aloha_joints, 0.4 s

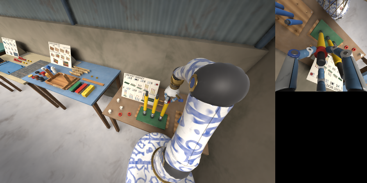R joints 4 12 -8 117 2 52 -93, 434 -69 354, 0 0 -100, 17 99 0, 30, tips 0 -23 146, 19 11 146, -21 12 146. Torso joints 576. Base. Camera 19 153 919, 66 2 -75, 2 -100 0
[0.062, 0.210, -0.135, 2.035, 0.038, 0.902, -1.620, 0.21, 0.000, -0.023, 0.146, 0.019, 0.011, 0.146, -0.021, 0.012, 0.146, 0.576, 0.000, 0.000, 0.000]

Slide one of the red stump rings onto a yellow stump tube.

[0.062, 0.209, -0.135, 2.037, 0.038, 0.901, -1.619, 0.25, 0.000, -0.026, 0.146, 0.022, 0.013, 0.146, -0.024, 0.014, 0.146, 0.576, 0.000, 0.000, 0.000]
